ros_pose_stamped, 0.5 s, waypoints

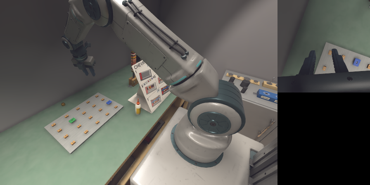R 717 -60 173, 13 -27 -95, -89 -45 0, 34. Base. Camera 82 300 562, 46 -63 -62, -80 -60 1
pose: {position: {x: 0.7166, y: -0.0601, z: 0.1734}, orientation: {x: 0.841, y: -0.520, z: 0.126, w: 0.081}}
gripper: {position: 0.0344}
base: {forward: 0.0000, left: 0.0000, turn_left: 0.000}

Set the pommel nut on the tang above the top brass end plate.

pose: {position: {x: 0.7853, y: 0.0992, z: 0.0880}, orientation: {x: 0.892, y: -0.380, z: 0.223, w: 0.097}}
